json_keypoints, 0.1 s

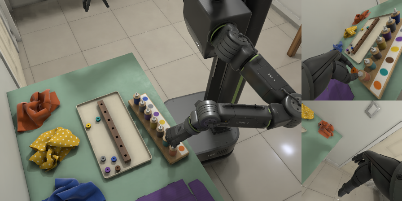R 494 -281 248, 0 0 -100, 100 0 0, 81, tips 13 -10 103, 18 89 104, 3 90 105, -11 90 102, -24 88 86. L 355 420 118, 0 0 -100, -99 17 0, 6, tips 13 -27 104, 13 -54 105, 6 -38 53, -8 -35 47, -18 -35 43. Base. Camera 594 910 1065, -18 -58 -79, -96 29 0
{"right": {"points": [494.1, -280.9, 367.7, 443.5, -281.0, 247.8, 544.1, -281.0, 247.6], "thumb": [12.5, -10.4, 103.3], "index": [17.8, 89.0, 104.3], "middle": [3.3, 89.6, 105.3], "ring": [-10.6, 89.9, 102.2], "little": [-23.7, 87.8, 85.8]}, "left": {"points": [355.4, 419.8, 238.1, 342.3, 422.0, 118.1, 368.1, 417.7, 118.1], "thumb": [13.0, -26.9, 104.0], "index": [12.7, -53.5, 105.3], "middle": [5.7, -37.8, 53.0], "ring": [-8.3, -35.4, 47.2], "little": [-18.4, -34.9, 43.0]}, "base": [0.0, 0.0, 0.000]}

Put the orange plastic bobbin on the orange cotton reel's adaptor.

{"right": {"points": [493.8, -281.1, 367.7, 443.4, -281.1, 247.8, 544.0, -281.1, 247.7]}, "left": {"points": [353.9, 419.7, 231.4, 343.9, 421.4, 111.4, 363.7, 418.1, 111.4], "thumb": [13.7, -40.3, 99.9], "index": [14.7, -39.5, 100.8], "middle": [5.7, -38.0, 53.1], "ring": [-8.3, -35.5, 47.0], "little": [-18.1, -35.0, 43.1]}, "base": [0.0, 0.1, 0.000]}
